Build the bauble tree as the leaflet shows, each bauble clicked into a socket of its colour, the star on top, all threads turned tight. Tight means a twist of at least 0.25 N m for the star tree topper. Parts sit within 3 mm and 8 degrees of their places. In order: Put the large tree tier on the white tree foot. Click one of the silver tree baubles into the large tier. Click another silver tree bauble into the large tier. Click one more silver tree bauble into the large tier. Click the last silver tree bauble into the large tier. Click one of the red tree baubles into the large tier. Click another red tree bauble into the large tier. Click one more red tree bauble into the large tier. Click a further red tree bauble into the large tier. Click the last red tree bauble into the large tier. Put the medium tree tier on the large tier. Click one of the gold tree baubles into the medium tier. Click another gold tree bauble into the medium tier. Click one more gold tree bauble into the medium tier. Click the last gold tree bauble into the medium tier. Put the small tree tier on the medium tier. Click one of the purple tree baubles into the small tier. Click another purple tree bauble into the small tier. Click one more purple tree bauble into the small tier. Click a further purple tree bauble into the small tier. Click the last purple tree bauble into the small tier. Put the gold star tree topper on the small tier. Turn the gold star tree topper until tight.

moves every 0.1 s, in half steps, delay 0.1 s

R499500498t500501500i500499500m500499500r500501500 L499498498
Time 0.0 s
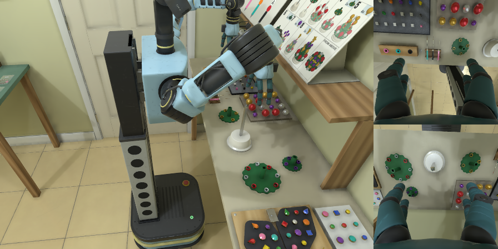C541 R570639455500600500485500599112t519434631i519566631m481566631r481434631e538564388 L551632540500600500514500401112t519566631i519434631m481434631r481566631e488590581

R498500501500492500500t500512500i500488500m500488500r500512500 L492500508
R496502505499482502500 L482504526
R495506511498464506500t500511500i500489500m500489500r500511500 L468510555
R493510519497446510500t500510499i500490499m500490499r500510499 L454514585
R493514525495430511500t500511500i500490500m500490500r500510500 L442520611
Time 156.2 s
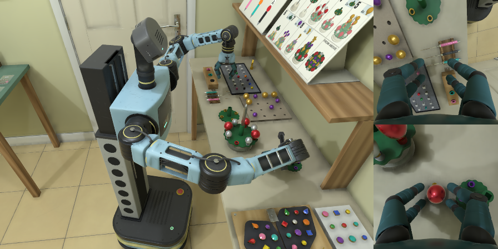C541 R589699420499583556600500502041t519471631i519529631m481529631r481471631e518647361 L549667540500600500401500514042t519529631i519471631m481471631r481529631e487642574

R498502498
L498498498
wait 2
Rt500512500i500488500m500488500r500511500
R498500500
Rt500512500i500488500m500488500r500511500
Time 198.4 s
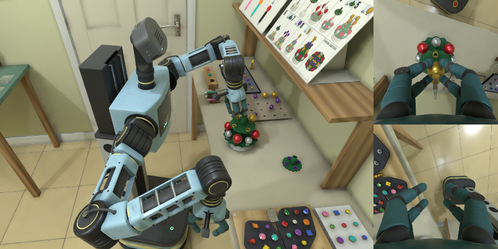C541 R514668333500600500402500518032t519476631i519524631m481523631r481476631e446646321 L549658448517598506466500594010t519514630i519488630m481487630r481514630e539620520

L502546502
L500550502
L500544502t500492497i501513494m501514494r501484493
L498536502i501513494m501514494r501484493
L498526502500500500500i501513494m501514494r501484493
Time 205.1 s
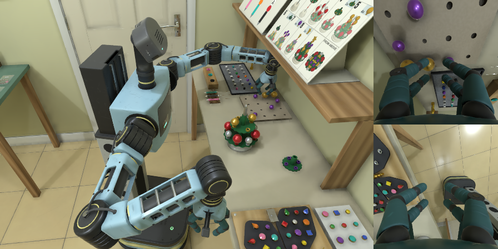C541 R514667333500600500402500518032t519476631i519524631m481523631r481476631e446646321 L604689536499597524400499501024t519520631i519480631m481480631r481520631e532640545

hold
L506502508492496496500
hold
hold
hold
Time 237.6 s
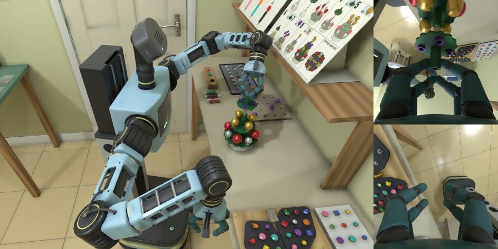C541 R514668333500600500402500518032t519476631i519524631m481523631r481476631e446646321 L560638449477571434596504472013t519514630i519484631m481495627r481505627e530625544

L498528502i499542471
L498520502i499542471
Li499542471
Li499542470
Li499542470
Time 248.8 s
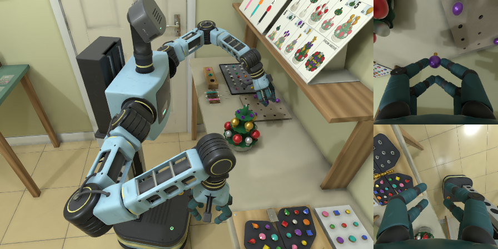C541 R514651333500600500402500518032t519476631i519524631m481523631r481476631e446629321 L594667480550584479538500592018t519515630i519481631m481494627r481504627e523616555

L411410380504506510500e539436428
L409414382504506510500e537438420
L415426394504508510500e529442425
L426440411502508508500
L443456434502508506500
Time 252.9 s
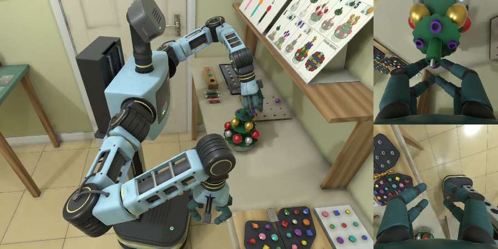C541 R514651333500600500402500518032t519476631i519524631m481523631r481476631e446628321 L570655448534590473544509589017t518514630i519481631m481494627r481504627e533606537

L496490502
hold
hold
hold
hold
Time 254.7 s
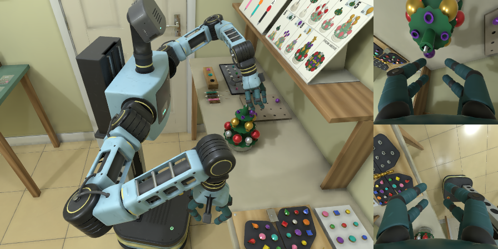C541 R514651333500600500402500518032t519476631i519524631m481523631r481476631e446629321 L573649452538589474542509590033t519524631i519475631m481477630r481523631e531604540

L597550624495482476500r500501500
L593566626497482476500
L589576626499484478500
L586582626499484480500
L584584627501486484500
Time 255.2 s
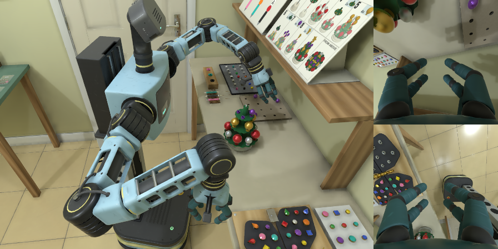C541 R514651333500600500402500518032t519476631i519524631m481523631r481476631e446629321 L591656473553581476533506594032t519524631i519476631m481476631r481524631e523613554

L584584627501486488500e475534527
L584582629504486494500
L586578630504486500500
L586572634506486508500
L586562634509486516500
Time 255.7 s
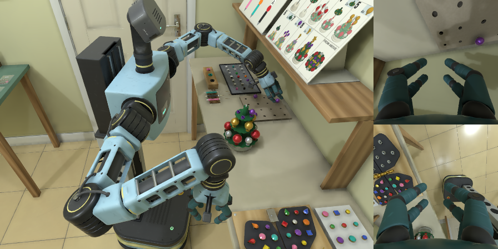C541 R514651333500600500402500518032t519476631i519524631m481523631r481476631e446629321 L610674500561577482524503597032t519524631i519476631m481476631r481524631e518621559

L577550625509488522500
L565536605509490524500
L547522578507494522500
L530512553507496518500
L517504527
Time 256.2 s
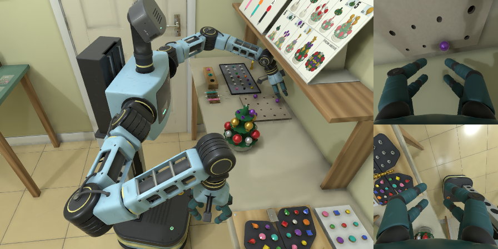C541 R514651333500600500402500518032t519476631i519524631m481523631r481476631e446629321 L625684524551586491517501599032t519524631i519476631m481476631r481524631e525624553

L507502512
hold
hold
hold
hold
hold
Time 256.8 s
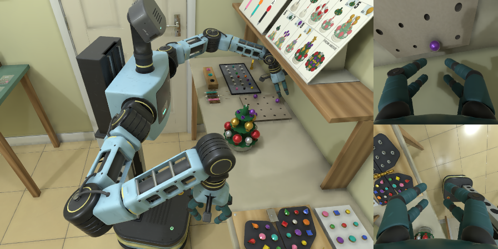C541 R514651333500600500402500518032t519476631i519524631m481523631r481476631e446629321 L627685528547588493516500599032t519524631i519476631m481476631r481524631e528624550

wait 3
L496498500
hold
hold
L498498500
hold
hold
L498522500t500502500i500498500m500498500r500502500
L498542500498500500500
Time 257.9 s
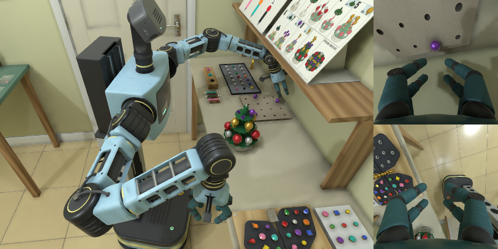C541 R514651333500600500402500518032t519476631i519524631m481523631r481476631e446629321 L627685528547588493516500599032t519524631i519476631m481476631r481524631e528624551

L496556500
L498554500e510516492
L498542500e508510492
L498530500
L498516500
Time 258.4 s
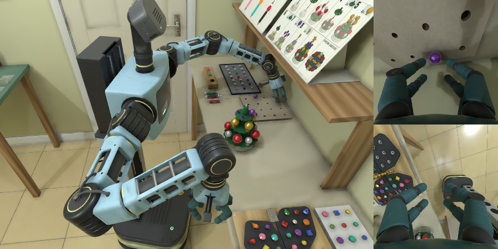C541 R514651333500600500402500518032t519476631i519524631m481523631r481476631e446629322 L627695528547588492516501599036t519526631i519474631m481474631r481526631e529627549

hold
hold
hold
L498500500t500494500i500507500m500507500r500494500
Lt500488500i500513500m500513500r500488500
Lt500488500r500488500
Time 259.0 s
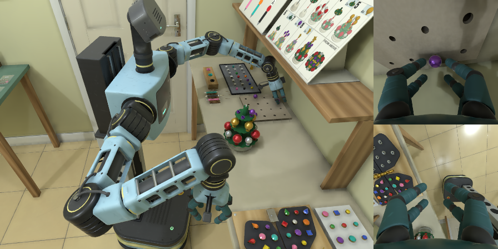C541 R514651333500600500402500518032t519476631i519524631m481523631r481476631e446629322 L627697528547588492516501599031t519523631i519476631m481477631r481524631e529628549

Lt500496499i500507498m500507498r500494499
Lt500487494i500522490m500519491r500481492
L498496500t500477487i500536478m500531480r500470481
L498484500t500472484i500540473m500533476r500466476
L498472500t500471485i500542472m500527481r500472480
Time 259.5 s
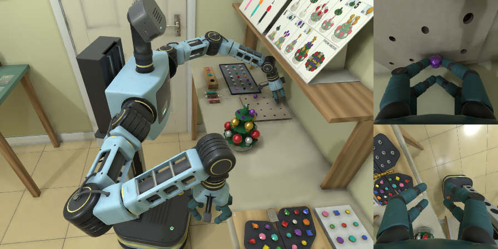C541 R514651333500600500402500518032t519476631i519524631m481523631r481476631e446629321 L627697527547588492516501599018t519517630i519482631m481495626r481506627e529628549

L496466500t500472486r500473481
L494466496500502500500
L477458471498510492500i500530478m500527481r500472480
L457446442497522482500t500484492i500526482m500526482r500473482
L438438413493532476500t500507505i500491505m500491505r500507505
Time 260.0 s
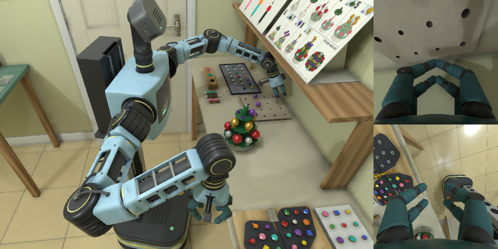C541 R514651333500600500402500518032t519476631i519524631m481523631r481476631e446629321 L626690525548587491518501598000t519506626i519496626m481496626r481506627e528625551

L447452426493528480500t500501501i500504499m500504499r500495498
L466472453495518488500t500507504i500492504m500492504r500507504
Lt500504502r500505502
hold
hold
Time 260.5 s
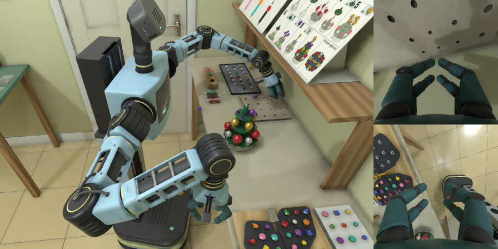C541 R514651333500600500402500518032t519476631i519524631m481523631r481476631e446629321 L619682514555581481532500595006t519512631i519490630m481490630r481511630e521624558

hold
hold
hold
hold
hold
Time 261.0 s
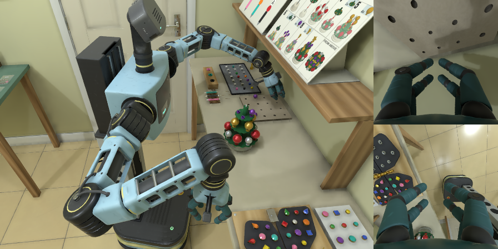C541 R514651333500600500402500518032t519476631i519524631m481523631r481476631e446629321 L618682514555581481532501595008t519512631i519488631m481488631r481512631e520624558

hold
hold
hold
hold
hold
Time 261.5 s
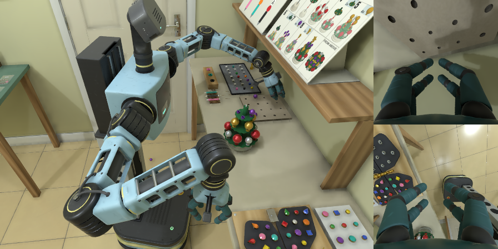C541 R514651333500600500402500518032t519476631i519524631m481523631r481476631e446629321 L618682514555581481532501595008t519512631i519488631m481488631r481512631e520624558

hold
hold
hold
hold
hold
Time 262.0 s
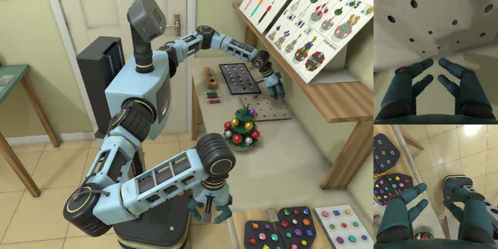C541 R514651333500600500402500518032t519476631i519524631m481523631r481476631e446629321 L618682514555581481532501595008t519512631i519488631m481488631r481512631e520624558

hold
hold
hold
hold
hold
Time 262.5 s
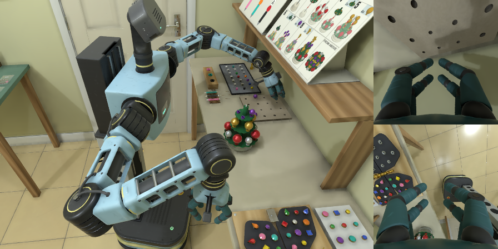C541 R514651333500600500402500518032t519476631i519524631m481523631r481476631e446629321 L618682514555581481532501595008t519512631i519488631m481488631r481512631e520624558

hold
hold
hold
hold
hold
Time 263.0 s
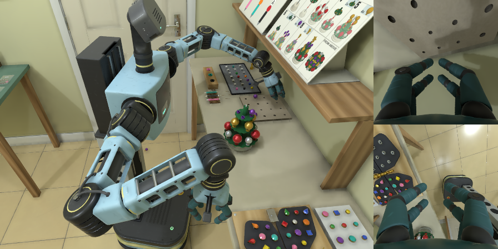C541 R514651333500600500402500518032t519476631i519524631m481523631r481476631e446629321 L618682514555581481532501595008t519512631i519488631m481488631r481512631e520624558

hold
hold
hold
hold
hold
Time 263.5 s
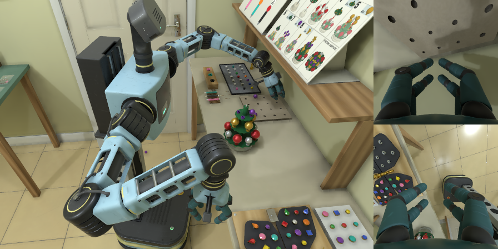C541 R514651333500600500402500518032t519476631i519524631m481523631r481476631e446629321 L618682514555581481532501595008t519512631i519488631m481488631r481512631e520624558

hold
hold
hold
hold
hold
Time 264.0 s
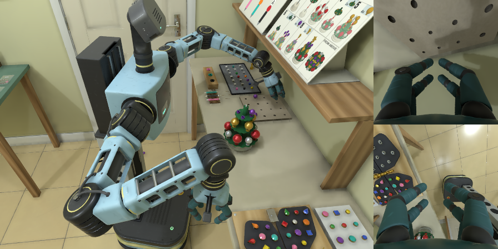C541 R514651333500600500402500518032t519476631i519524631m481523631r481476631e446629321 L618682514555581481532501595008t519512631i519488631m481488631r481512631e520624558

hold
hold
hold
hold
hold
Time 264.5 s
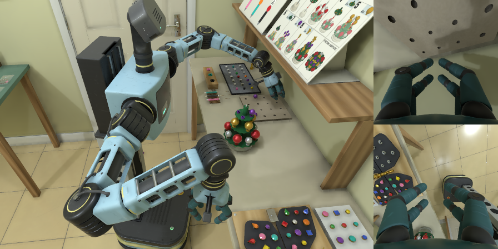C541 R514651333500600500402500518032t519476631i519524631m481523631r481476631e446629321 L618682514555581481532501595008t519512631i519488631m481488631r481512631e520624558

E501500
E513502
E538506
E571511
E604515
E631519
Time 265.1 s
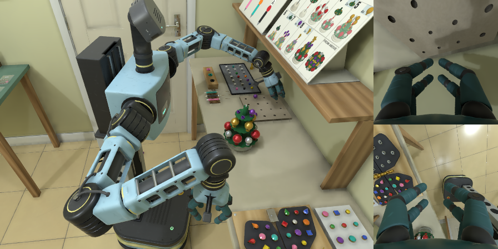C541 R514651333500600500402500518032t519476631i519524631m481523631r481476631e446629321 L618682514555581481532501595008t519512631i519488631m481488631r481512631e520624558

E649522
E657523
E653523
E637520
E611517
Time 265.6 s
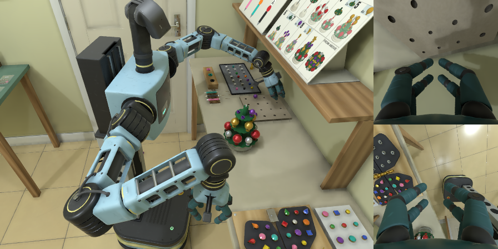C541 R514651333500600500402500518032t519476631i519524631m481523631r481476631e446629321 L618682514555581481532501595008t519512631i519488631m481488631r481512631e520624558

E577511
hold
hold
hold
hold
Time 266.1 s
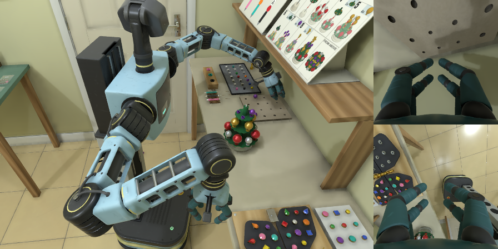C541 R514651333500600500402500518032t519476631i519524631m481523631r481476631e446629321 L618682514555581481532501595008t519512631i519488631m481488631r481512631e520624558

hold
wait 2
E494498
E473488
E440474
E405458
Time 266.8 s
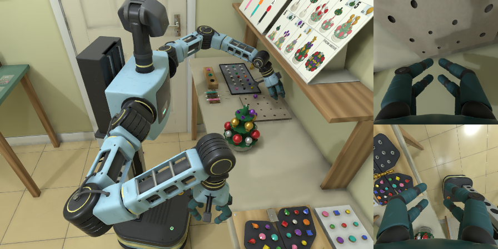C541 R514651333500600500402500518032t519476631i519524631m481523631r481476631e446629321 L618682514555581481532501595008t519512631i519488631m481488631r481512631e520624558

E380447
E369442
E376445
E399455
E435471
